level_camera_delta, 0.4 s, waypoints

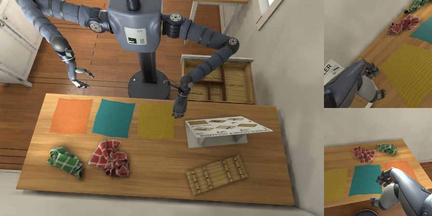R -407 768 406, 57 82 -3, -47 30 -83, 44, tips 15 17 124, 21 76 125, 4 76 125, -12 77 122, -28 79 109. L 98 900 274, -1 100 0, 25 0 97, 44, tips 15 -17 124, 21 -76 125, 4 -77 125, -13 -77 121, -28 -79 109. Base. Camera 1202, 1 95 30, 100 -1 0

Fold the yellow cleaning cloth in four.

R489502481496508472501t500500500i500500500m500500500r500500500l500500500 L500500500500500500501t500500500l500500500 B500500500
